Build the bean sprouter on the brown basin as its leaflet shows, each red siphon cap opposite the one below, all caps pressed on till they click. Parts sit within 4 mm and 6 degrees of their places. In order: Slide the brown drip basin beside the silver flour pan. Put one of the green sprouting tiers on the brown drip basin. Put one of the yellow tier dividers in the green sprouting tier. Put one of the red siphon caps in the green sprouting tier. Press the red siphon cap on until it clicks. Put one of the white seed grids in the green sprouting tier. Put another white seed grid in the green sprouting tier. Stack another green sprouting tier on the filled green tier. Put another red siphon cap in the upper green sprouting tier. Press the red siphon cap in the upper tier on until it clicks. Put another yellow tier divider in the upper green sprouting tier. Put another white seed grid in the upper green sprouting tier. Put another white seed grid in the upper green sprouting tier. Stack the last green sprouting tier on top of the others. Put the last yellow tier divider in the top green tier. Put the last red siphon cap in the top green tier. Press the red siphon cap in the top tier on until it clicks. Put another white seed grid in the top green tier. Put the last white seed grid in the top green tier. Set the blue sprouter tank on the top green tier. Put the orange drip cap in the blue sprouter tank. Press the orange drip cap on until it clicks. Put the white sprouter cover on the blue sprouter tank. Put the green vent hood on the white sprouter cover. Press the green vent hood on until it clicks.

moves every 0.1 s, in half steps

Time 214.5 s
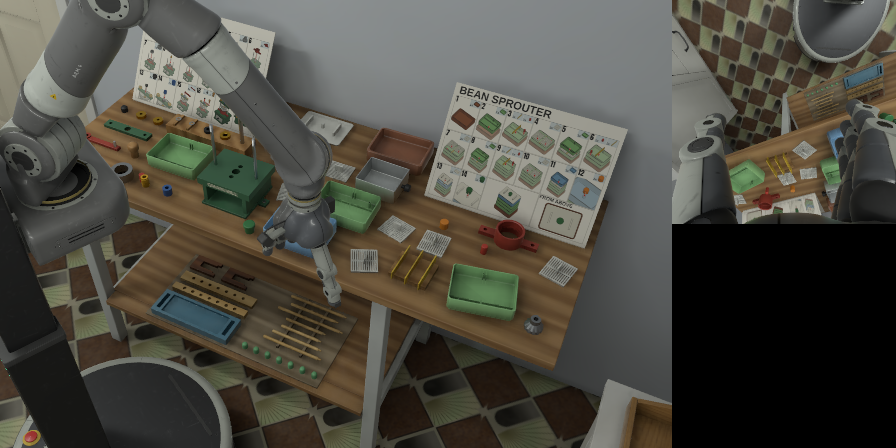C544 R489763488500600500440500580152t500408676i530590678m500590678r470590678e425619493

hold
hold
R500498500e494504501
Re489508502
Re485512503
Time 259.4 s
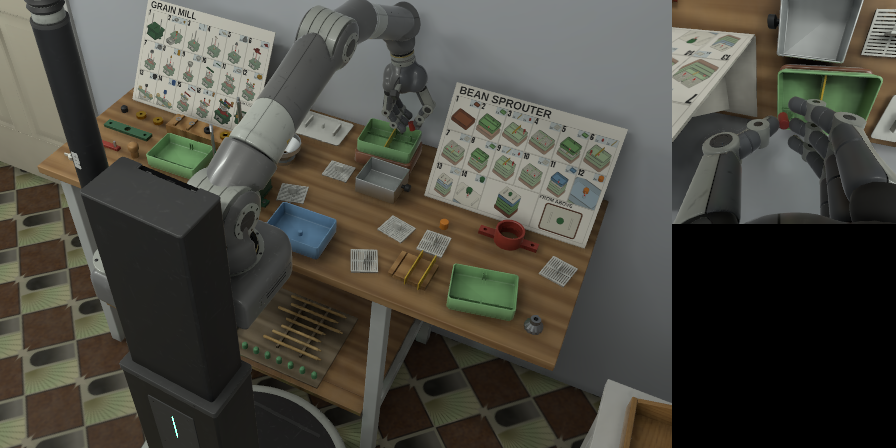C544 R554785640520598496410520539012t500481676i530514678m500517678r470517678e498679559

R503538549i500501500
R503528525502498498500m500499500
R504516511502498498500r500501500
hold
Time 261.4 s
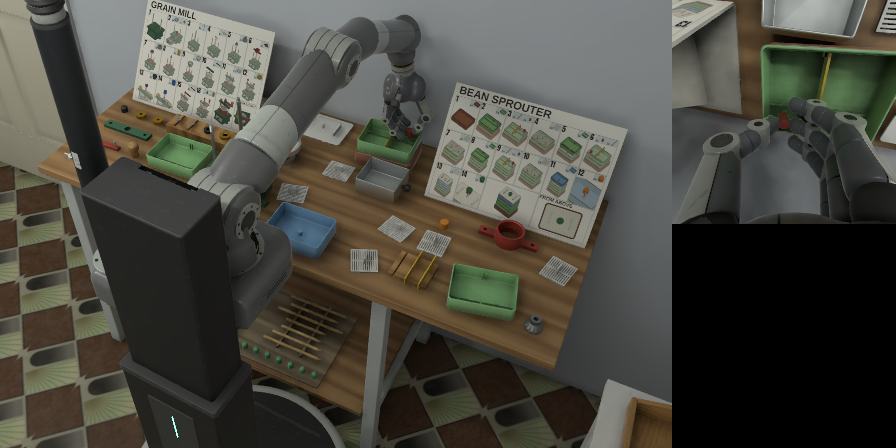C544 R555796645517598497409517538012t500482676i530514677m500517678r470517678e500693564

Rt500501500
Rt500501499m500499500
R498498500t500500499m500501500
Rt500499500i500501500m500502500r500501500
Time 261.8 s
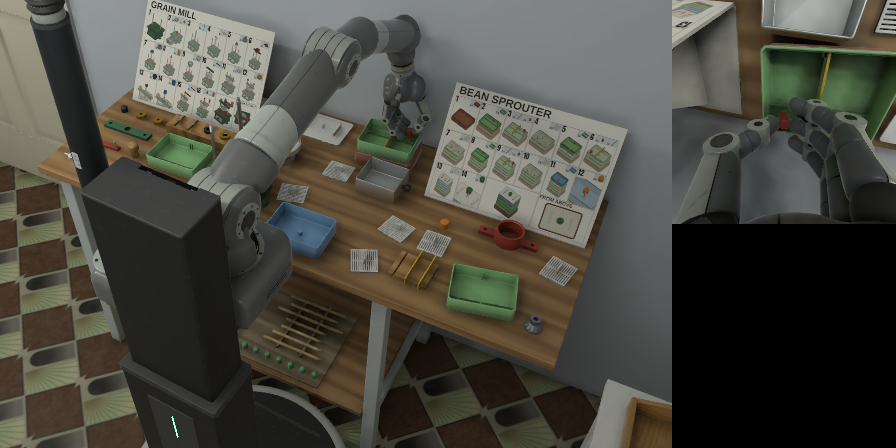C544 R555796645517598497409517538013t500481676i530514677m500517678r470518678e500693564

R498496502t500497500i500503500m500503500r500503500
R498496502r500501500
R498494500i500503500
R502490498i500503500
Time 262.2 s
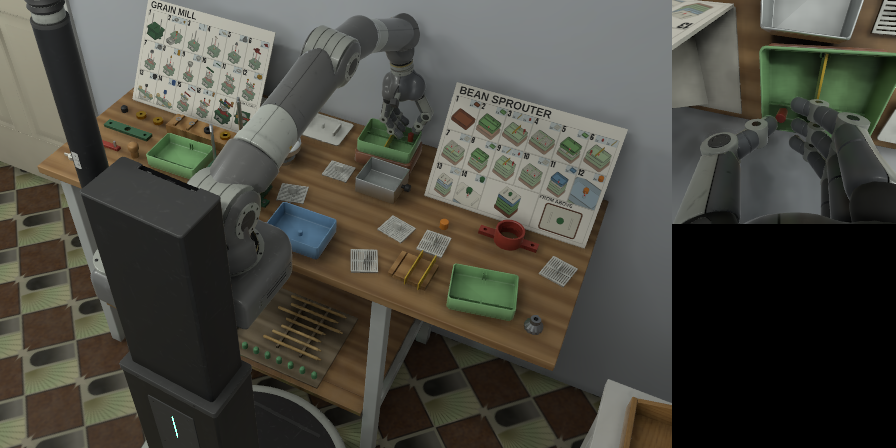C544 R554795645517598497409517538018t500479676i530517677m500520678r470519678e500692564

R507482497499502496500r500500501
R511480494499502494500i500502501
R511484494499502494500r500501500
R512492492499502496500
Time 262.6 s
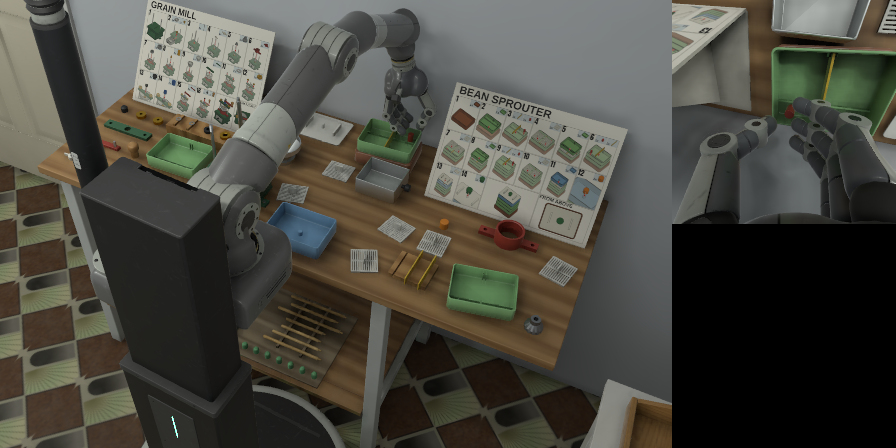C544 R557791644521598497410521539019t500478676i530520678m500520678r470519678e499690564

hold
hold
hold
R498504500t500505500i500494500m500494500r500496500
R498508500
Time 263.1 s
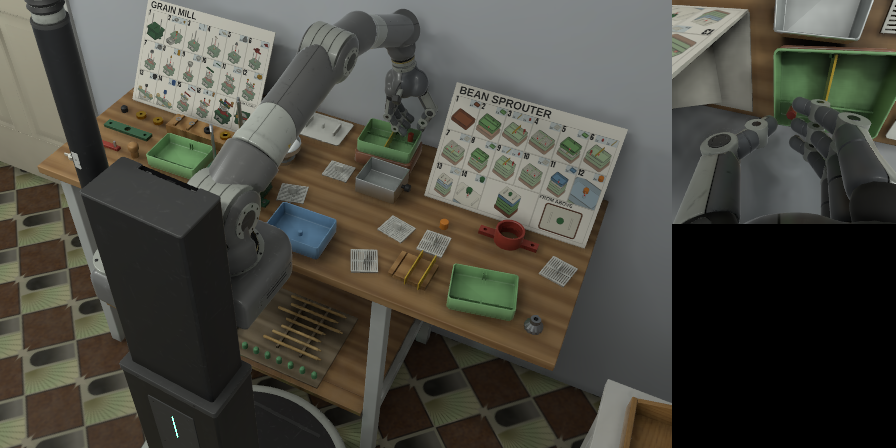C544 R557791643522598496410521539017t500479676i530519678m500519678r470519678e499690564

R498510500t500505500i500494500r500496500
R500510500t500505500i500494500m500494500r500495500
R500510500t500505500i500494500m500494500r500495500
R500508500t500505500i500494500m500494500
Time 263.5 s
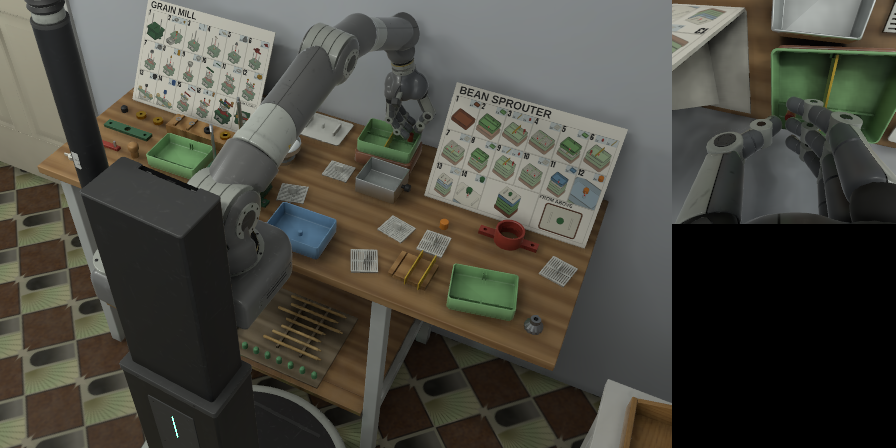C544 R557794643522598496410521539002t500486676i530511679m500511679r470513678e499691564

R500510500t500505500i500495500m500495500r500495500
R500512500t500505500r500495500
R500516500r500495500
R500524500t500504499i500498499m500498500r500499500
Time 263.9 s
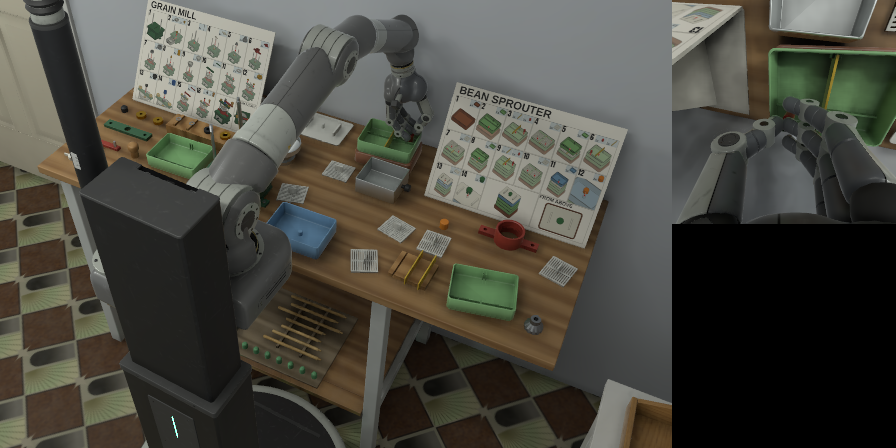C544 R556795644522598497411521539000t500488677i530507679m500507678r470508678e499692565

R500526498t500505498i500498499m500498500
R502530498t500504498m500499500r500501499
Rm500500501
R505528497t500503498m500501501
hold
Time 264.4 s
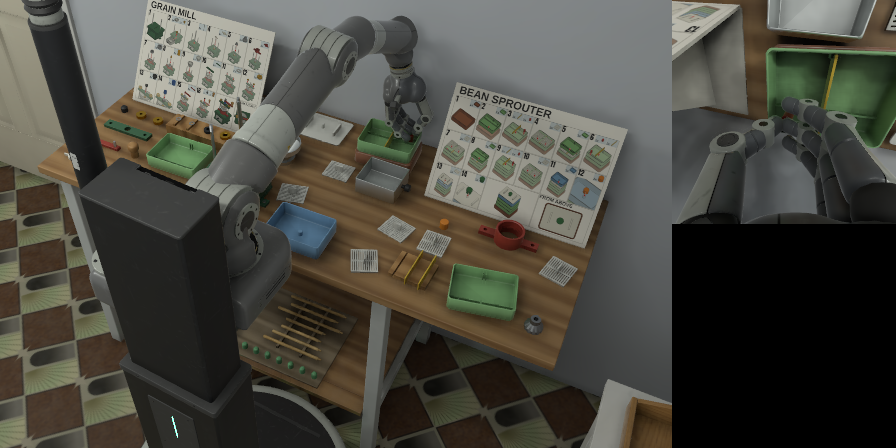C544 R556796644522597497411522539000t500488676i530505678m500506676r470508677e499692565

Rm500502502
R505524497t500502499
R505512497t500502499m500503503
R505496497m500503503
R505484497t500501499m500503502
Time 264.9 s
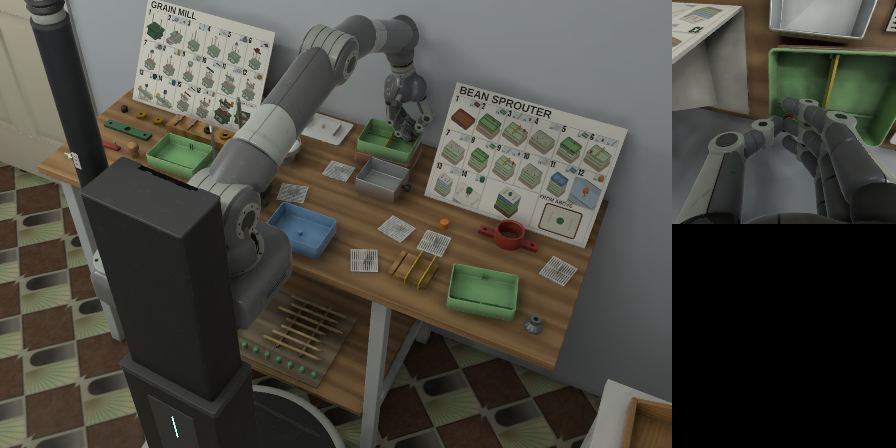C544 R556795644522598496410522539000t500487676i530505678m500508677r470508677e499692564

R500476498
R498476502t500502498m500500499r500499500
R498488502t500505498i500498499m500497499r500498500
R500496502t500506497i500497498m500497498r500497499
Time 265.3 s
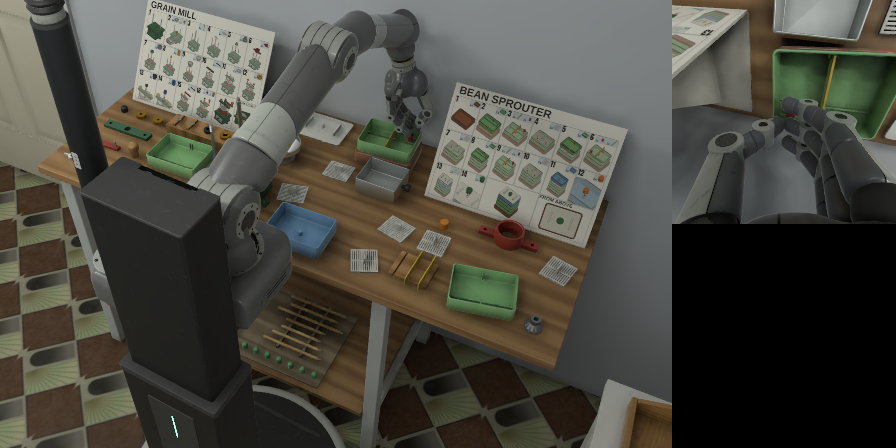C544 R556791643522598496410521539000t500489674i530505677m500509678r470507677e499689564

Rt500506498i500497499
Rt500500501i500501501m500499500r500501501
Rt500499500i500502501r500502501
R499498496t500499500m500499500
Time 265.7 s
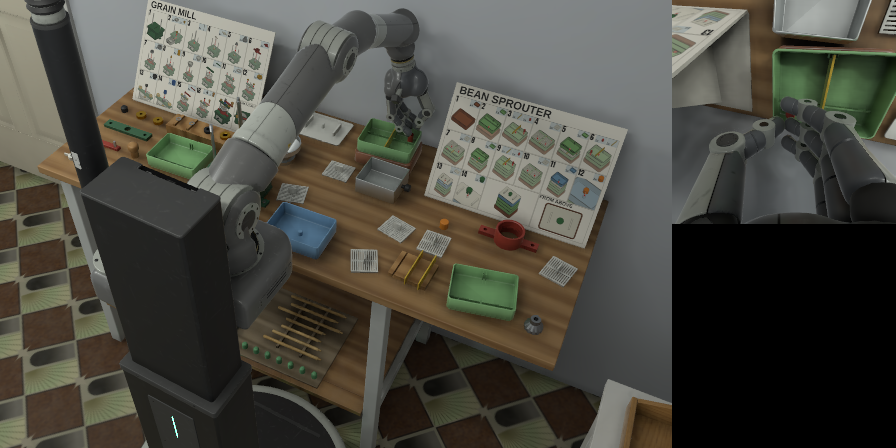C544 R556791643522598496410521539000t500489675i530504677m500510678r470507677e499689564

R494478480t500497500i500504500m500501499r500503500
R486460458502500502500t500493501i500508501m500506500r500506501
R477464430503502507500t500490501i500511501m500509500r500508501
R471478409502502511500t500492501
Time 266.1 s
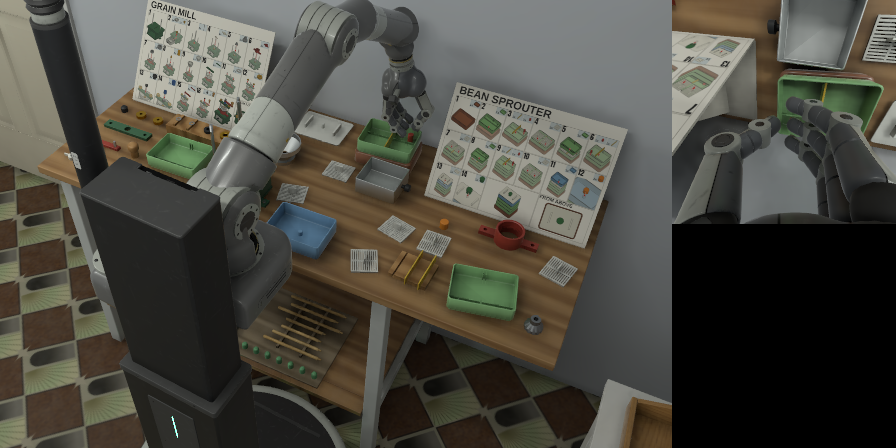C544 R552785632519598498410518540011t500482675i530513678m500516678r470514678e498675557

R474490395502502513500i500506500r500504500
R477500379502502513500t500499500m500501500
R486510371502502513500
R499518369501502515500t500501500
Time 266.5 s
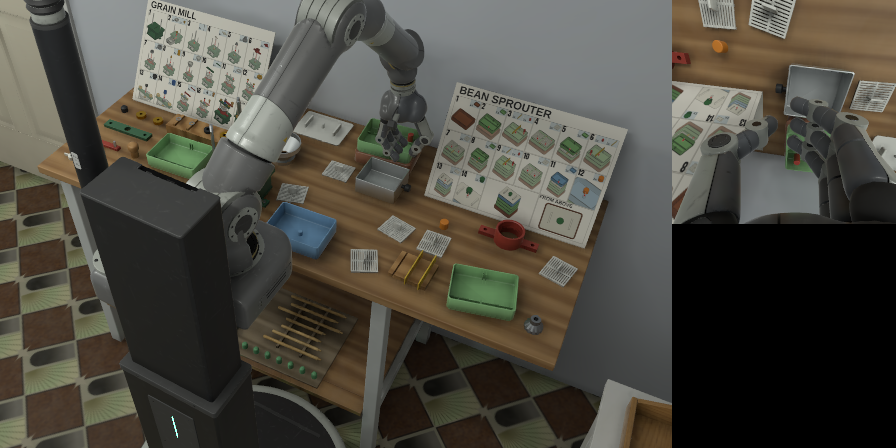C544 R548785605511599500409510541016t500479676i530517678m500518678r470516678e500658540

R513524372503502515500m500499500
R524526374503502515500
R536526377501502515500
R546528381501502515500t500501500m500499500
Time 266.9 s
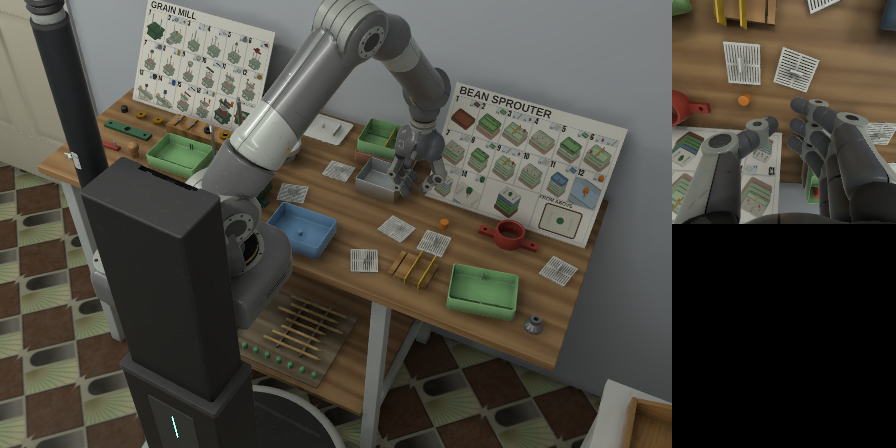C544 R555791578500600502410500543014t500480676i530517678m500518678r470516678e508653524

R552534392504502513500
R551542406504502511500
R540546430500502508500
R526546458499502504500
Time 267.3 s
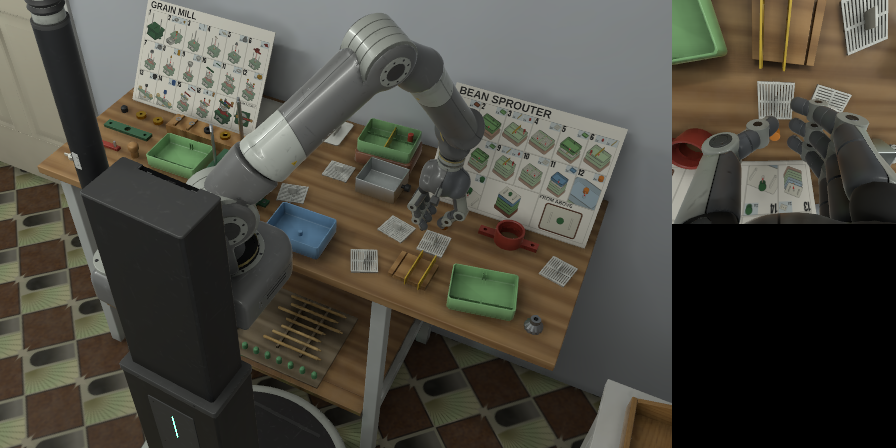C544 R565800559493600504411492544013t500481676i530517678m500517678r470516678e519658512

R514532482
R505514493500500500500
hold
hold
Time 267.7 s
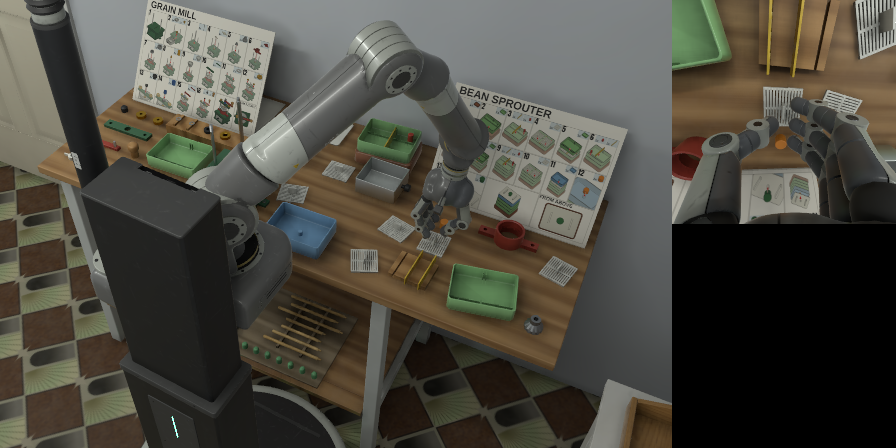C544 R566803558493600504411492544013t500481676i530517678m500517678r470516678e522660511

R498502502
R498512502
R498522500500502500500
R500526500
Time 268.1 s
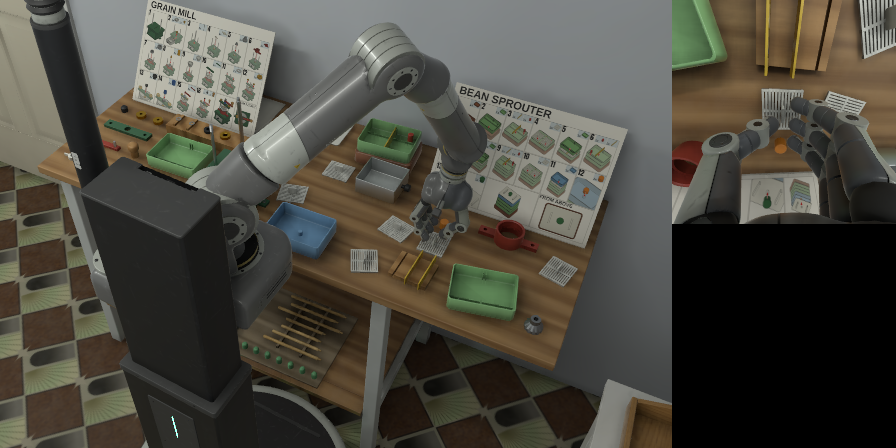C544 R566807558493600504411492545013t500481676i530517678m500517678r470516678e523662512

R500524500
R500520500
R500514500
R500506502
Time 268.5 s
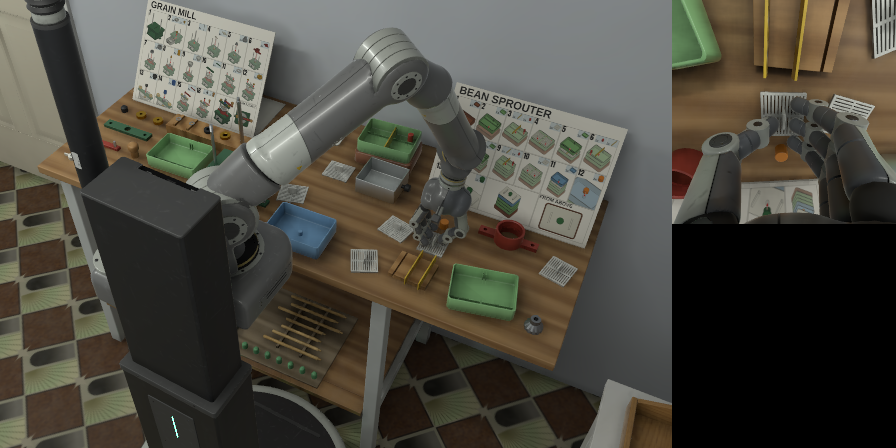C544 R566811558493600504411492545013t500481676i530517678m500517678r470516678e525665513

hold
R500500500
hold
Rt500504500i500496500m500496500r500496500
Ri500495500m500495500r500495500
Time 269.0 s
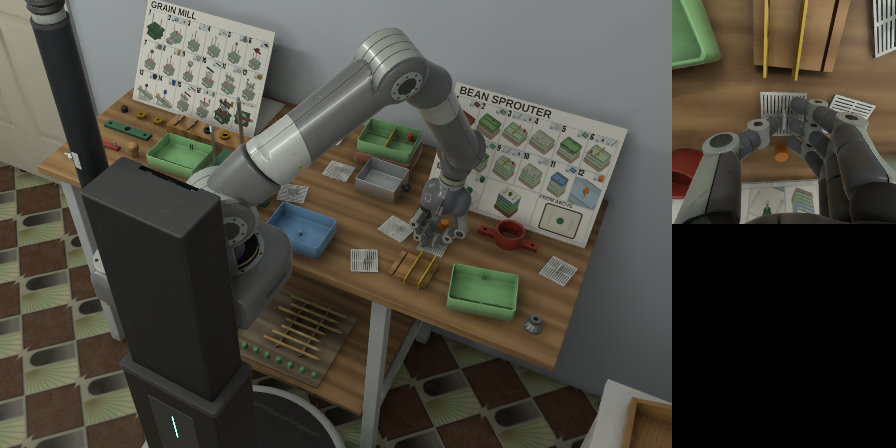C544 R566811558493600504411492545012t500481676i530516678m500516678r470516678e525665513

Rt500504500i500495500r500495500
Rt500504500i500495500m500495500r500495500
Rt500504500i500495500m500495500r500495500
Rt500504500i500495500m500495500r500495500
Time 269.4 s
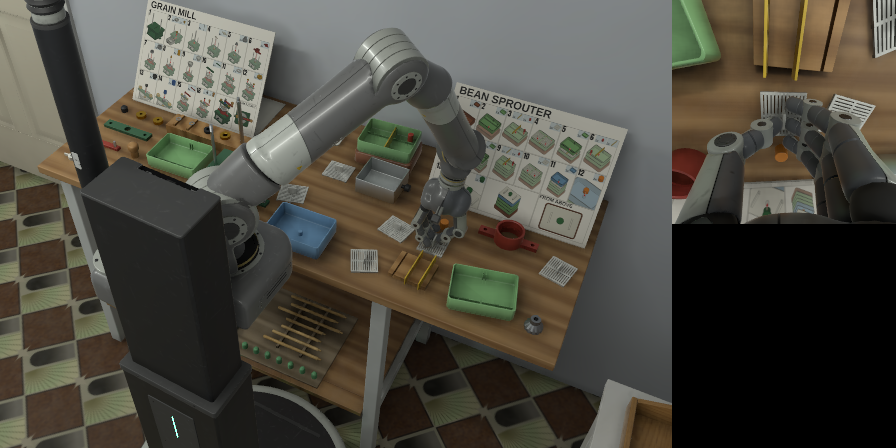C544 R566811558493600504411492545002t500486676i530509678m500511678r470509678e525665513

Rt500501500i500499500m500499500r500499500
Rt500503498i500500499m500498498r500500499
Rt500506497i500499499m500497498r500499499
Rt500507497i500498499m500496498r500498499
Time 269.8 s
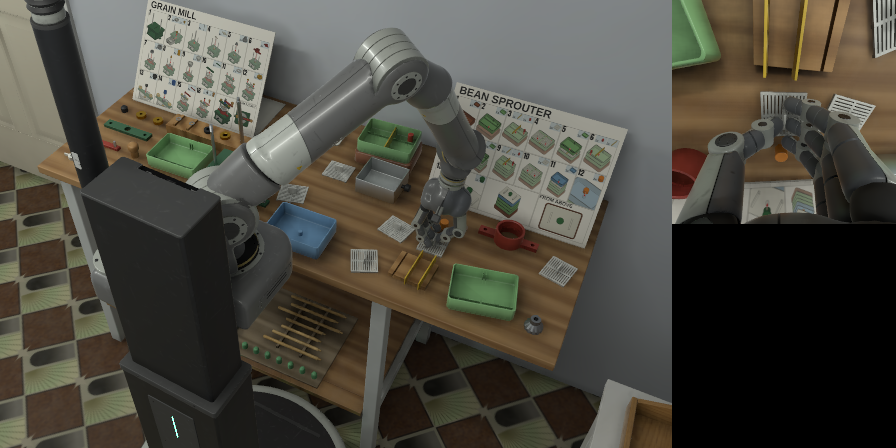C544 R566811558493600504411492545000t500487675i530508677m500511678r470507677e525665513

R500496500500500502500i500497499m500495498r500497499
R500480500503500507500m500494498
R499460504506500509500
R495440526
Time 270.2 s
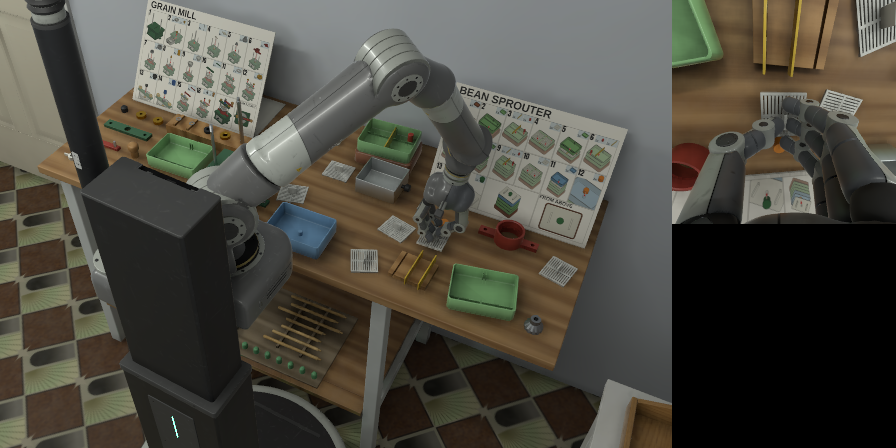C544 R566804559488599506411487544000t500488675i530506677m500511678r470505677e525663510

R487430559500498500500m500493498
R480434592496496497500
R476446612
R475454619498498498500
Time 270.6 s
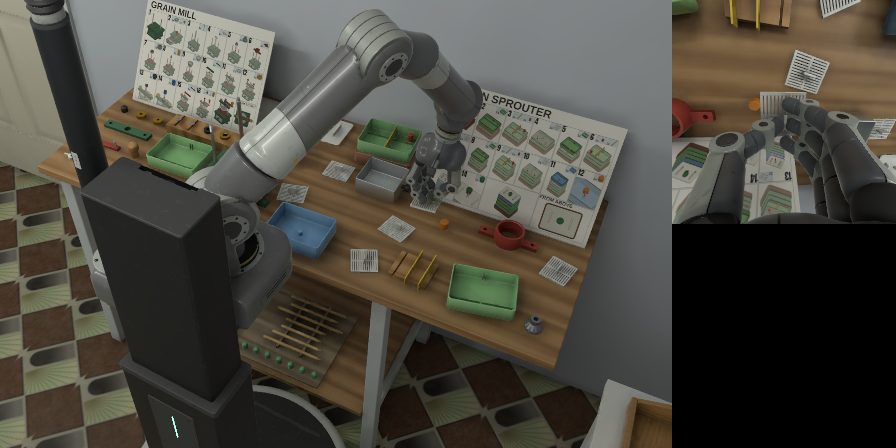C544 R561791580490599505410489543000t500488675i530506677m500511679r470505677e518659518

R474458621497498495500
R472458625497498495500
R472460625499496496500
R474476623499496496500
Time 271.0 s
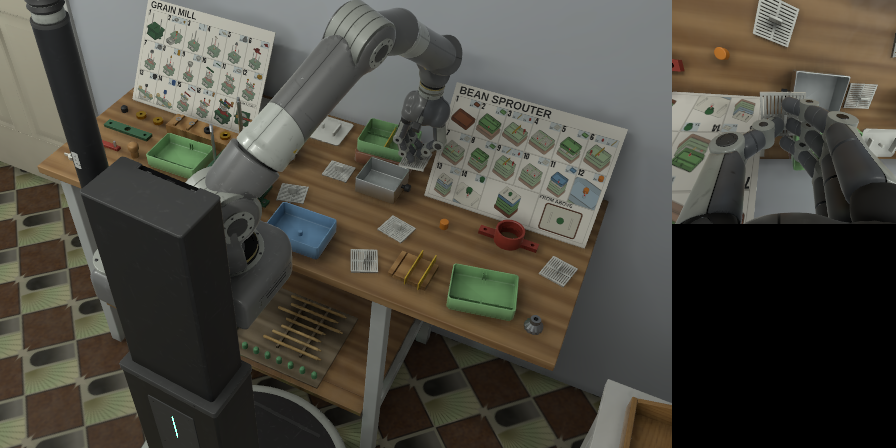C544 R555782607493600503409492541000t500488675i530505677m500511679r470505677e513662532

R474492625499498496500
R473510617499498496500
R478524602499498494500
R487536569501498496500
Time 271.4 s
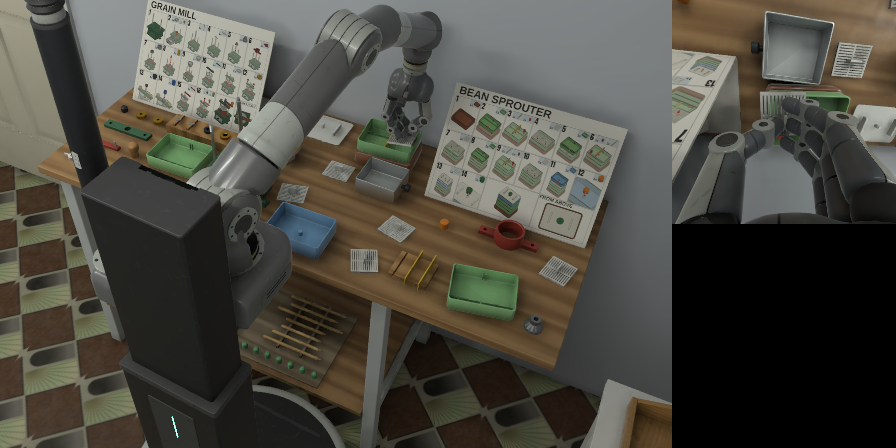C544 R549784629496600501408496540000t500488675i530505677m500511679r470505677e508676549

R492540539
R499526514
hold
hold
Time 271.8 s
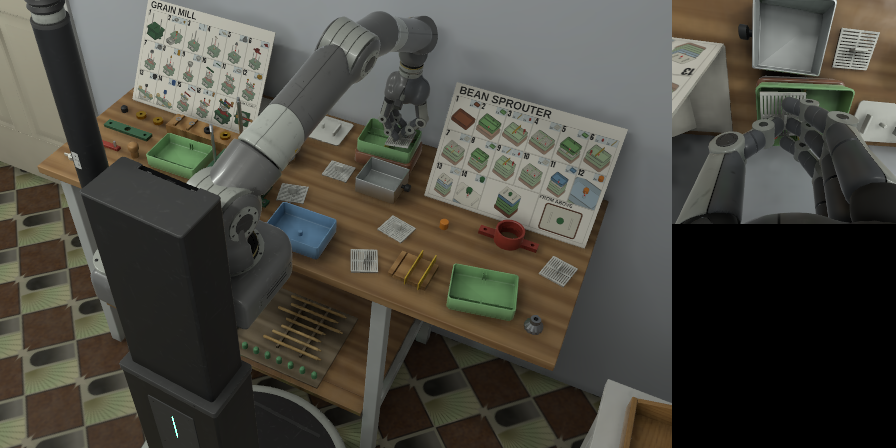C544 R548789635496600501408496539000t500488675i530505677m500511679r470505677e508682554

hold
R502498500
R504496503498500502500
R504500501
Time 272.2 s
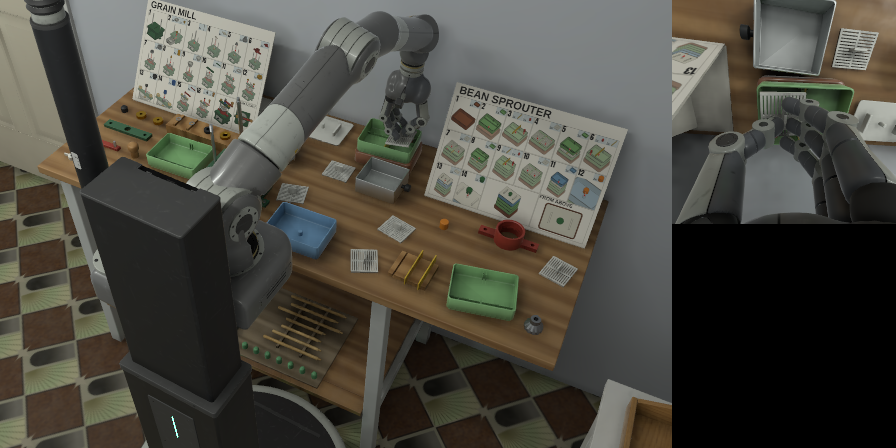C544 R549789635495600500408496539000t500488675i530505677m500511679r470505677e508683554

R502506500
R500510498
R500514498m500492497
R502518498
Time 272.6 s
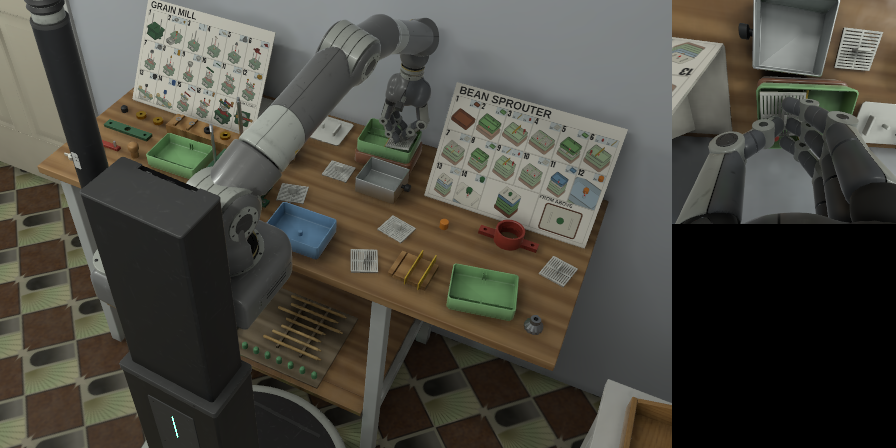C544 R549792635495600500408496539000t500488675i530505677m500511678r470505677e509684554

R504518499
R503516496
R499514496
R498514498
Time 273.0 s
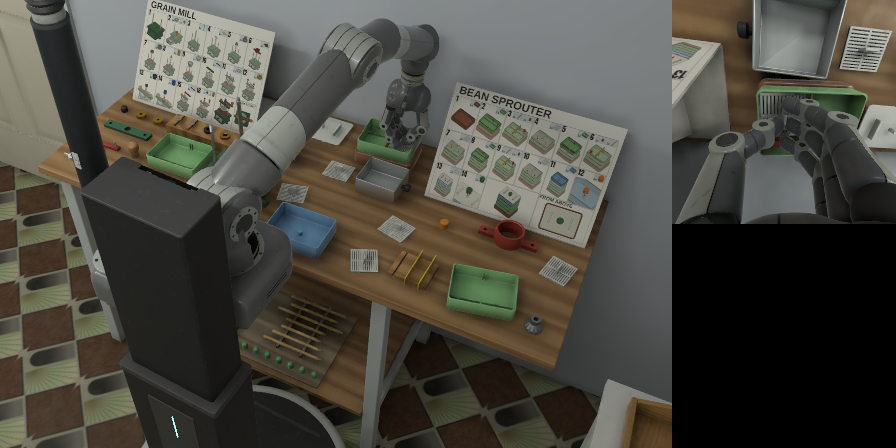C544 R549795634495600500408496539000t500488675i530506677m500511678r470505677e509686555

R500514498
R500512500
R500508500
R500504500
